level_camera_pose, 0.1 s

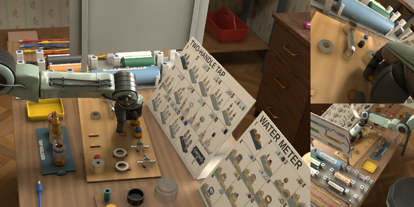R -23 895 1212, -1 100 0, 21 0 98, 21, tips 22 29 129, 23 84 130, 8 53 90, -13 49 80. Base. Camera 929, 5 55 83, 100 -9 0
R494724553499600500521500598021t500500500i500500500m500500500r500500500 B500500500

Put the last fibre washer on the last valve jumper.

R494726551499600500521500598020i500499500
